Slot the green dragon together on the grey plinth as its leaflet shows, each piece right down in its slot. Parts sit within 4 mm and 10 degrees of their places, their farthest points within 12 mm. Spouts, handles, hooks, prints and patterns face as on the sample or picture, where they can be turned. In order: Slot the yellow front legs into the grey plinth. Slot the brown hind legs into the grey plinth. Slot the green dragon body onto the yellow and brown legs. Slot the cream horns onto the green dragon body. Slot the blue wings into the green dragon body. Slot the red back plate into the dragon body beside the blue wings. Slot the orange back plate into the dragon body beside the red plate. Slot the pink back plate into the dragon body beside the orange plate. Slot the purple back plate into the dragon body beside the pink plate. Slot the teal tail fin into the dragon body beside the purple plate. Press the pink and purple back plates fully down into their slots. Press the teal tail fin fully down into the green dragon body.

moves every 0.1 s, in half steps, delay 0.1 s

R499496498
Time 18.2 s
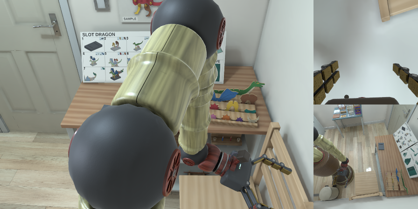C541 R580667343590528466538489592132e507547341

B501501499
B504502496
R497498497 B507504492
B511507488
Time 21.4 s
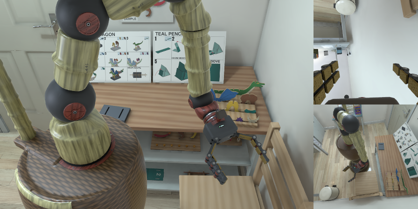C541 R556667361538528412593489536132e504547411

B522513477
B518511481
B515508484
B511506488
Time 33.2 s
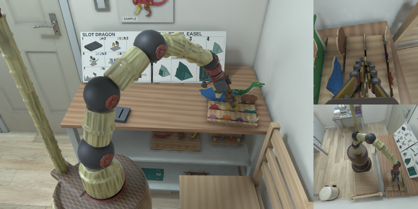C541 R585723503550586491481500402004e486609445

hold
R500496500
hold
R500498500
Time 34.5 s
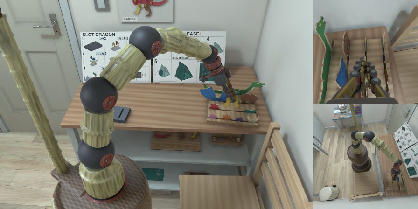C541 R581712503550586493485500401003e481603441

R398454500500472506500
R390470502499470511500
R390480500497470511500
R388488501498470513500
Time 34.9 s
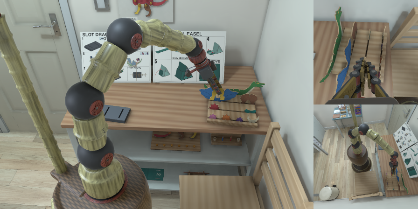C541 R558701504548588503506500400003e464590429

R386492501498470513500
R385494500498470513500
R385498500498468513500
R386502501497468511500
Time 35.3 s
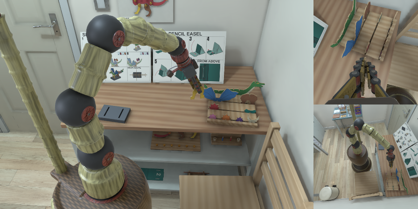C541 R537699504541591511526500403003e455586422

R386504501496468509500
R385506500496468507500
R387508499498468507500
R387508499499470504500
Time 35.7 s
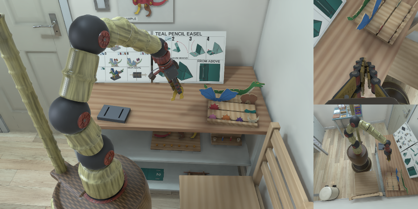C541 R513700505533593517547499412003e446583414

R387508499501468502500
R385508500502468499500
R386508501504468499500
R386508501505468496500
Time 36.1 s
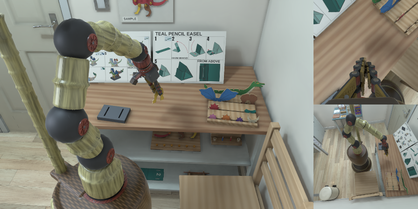C541 R485702505528593525568499427003e438582402

R388508501507468496500
R390508500507468496500
R390508502508468498500
R394510501508470498500
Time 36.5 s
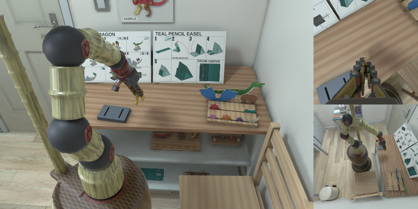C541 R465704506526590535581499442003e437583396

R398510500508472498500
R404512498506474500500
R409512501504474501500
R417512501502476501500
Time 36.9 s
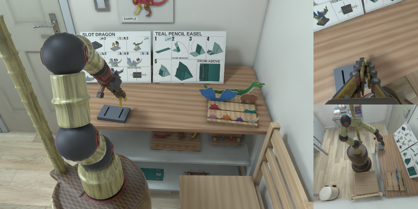C541 R443706506521587544591499459003e437585391

R423514501502478501500
R433518498502480501500
R446520499502484501500
R468520499501490502500
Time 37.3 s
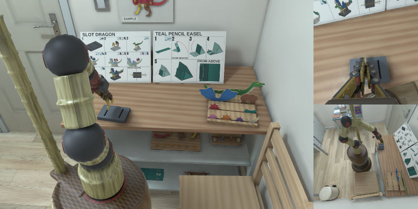C541 R427710506514586549597499474003e437586392

R487516499
R498508499
hold
hold
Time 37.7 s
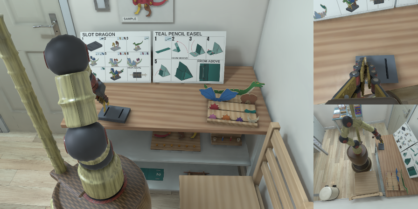C541 R422714506511586549598499479003e437588395

hold
hold
R501498498
hold
hold
R501496498
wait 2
R498502501500502500500
R496508501
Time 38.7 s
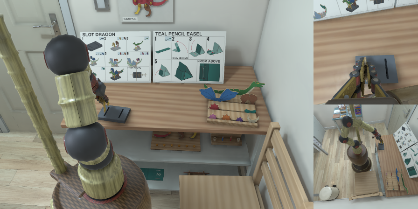C541 R423714506511586549598500478003e437588395

R495514504501502502500
R496516501
R498512499
R499506498
